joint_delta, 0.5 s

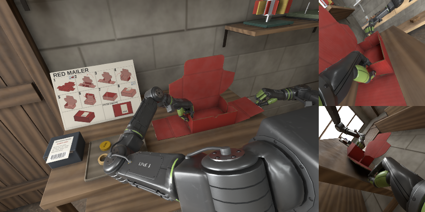R joints 23 56 -23 76 142 -71 -91, 473 -288 860, 22 67 -71, 23 67 71, 0, tips 15 40 124, 17 51 125, 7 43 68, -10 41 61, -21 40 55. L joints 53 40 -48 92 102 -70 -44, 472 98 881, -7 -27 -96, -15 95 -25, 0, tips 15 -42 122, 18 -54 124, 7 -45 62, -10 -43 56, -22 -42 51. Torso joints 359. Base. Camera -64 351 1379, 80 -17 -57, -26 -96 -8

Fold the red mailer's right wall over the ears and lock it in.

R503518507569525544541500t500502498i500499500m500500501r500500500l500500500 L490501499500496507490500t502488495i501516494m500500500r500501500l500500500 B500500500
